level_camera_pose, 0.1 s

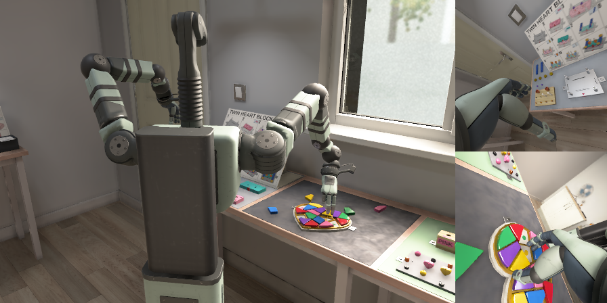R 367 617 1211, -2 100 1, -27 0 -96, 52, tips 13 7 104, 20 71 106, 5 71 106, -8 34 55. L -233 354 1493, 0 100 0, -16 0 -99, 81, tips 13 10 103, 18 -89 104, 3 -89 105, -11 -90 102. Base. Camera 661, -1 31 95, 100 2 0
R592654553498600501473500404052t500500500i500500500m500500500r500500500 L442588623500600500484500401081t500500500i500500500m500500500r500500500 B500500500

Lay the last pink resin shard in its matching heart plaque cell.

R594652553497600500476500403052i499500500
